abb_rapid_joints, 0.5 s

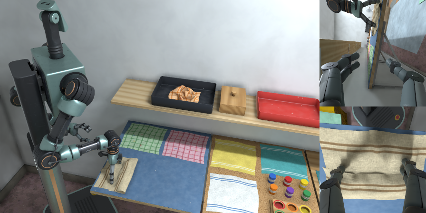R joints -42 3 130 3 -87 -50, 189 -245 795, 0 0 -100, 61 79 0, 126, tips 0 -74 145, 12 74 147, -12 73 146. L joints -48 9 86 125 -66 -139, 161 104 809, 57 -82 -8, -14 0 -99, 61, tips 0 39 146, 12 -38 147, -12 -38 146. Torso joints 781. Base. Camera -187 -1289 1975, 44 70 -56, 85 -52 2
T_ROB_R: MoveAbsJ [-42.4,3.4,129.8,2.8,-87.4,-50.2], vmax, fine, tool0;
T_ROB_R: g_MoveTo 126.1;
T_ROB_R: Set_thumb [0.0,-74.2,145.2];
T_ROB_R: Set_index [11.5,74.1,146.8];
T_ROB_R: Set_middle [-11.5,72.7,146.4];
T_ROB_L: MoveAbsJ [-47.7,8.8,85.7,124.8,-65.8,-139.1], vmax, fine, tool0;
T_ROB_L: g_MoveTo 60.7;
T_ROB_L: Set_thumb [0.0,39.5,145.5];
T_ROB_L: Set_index [11.5,-38.3,146.6];
T_ROB_L: Set_middle [-11.5,-38.3,146.5];
Set_torso [781.3];
Set_base [0.0,0.0,0.0];

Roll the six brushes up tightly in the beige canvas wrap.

T_ROB_R: MoveAbsJ [-47.0,-5.0,131.2,-3.2,-84.0,-55.8], vmax, fine, tool0;
T_ROB_R: Set_thumb [0.0,-73.3,145.6];
T_ROB_R: Set_index [11.5,71.6,147.0];
T_ROB_R: Set_middle [-11.5,72.2,146.6];
T_ROB_L: g_MoveTo 61.3;
T_ROB_L: Set_thumb [0.0,39.6,145.5];
T_ROB_L: Set_index [11.5,-38.2,146.7];
T_ROB_L: Set_middle [-11.5,-37.8,146.6];
